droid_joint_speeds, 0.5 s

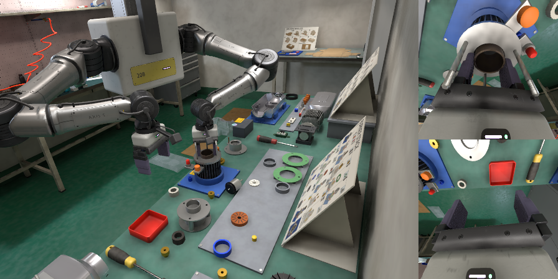R joints 69 59 -83 126 75 -88 45, 401 -250 234, 0 0 -100, 38 -92 0, 94. L joints 75 19 -112 118 63 -74 61, 330 22 118, 0 0 -100, -70 -71 0, 51. Torso joints 452. Base. Camera 1029 -589 637, -66 60 -45, 70 71 -8

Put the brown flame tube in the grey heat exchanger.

[0.00, 0.00, 0.00, 0.00, 0.00, 0.00, 0.00, 0.00, 0.00, 0.00, 0.00, 0.00, 0.00, 0.00, 0.00, 0.30, 0.000, 0.000, 0.000, 0.000]
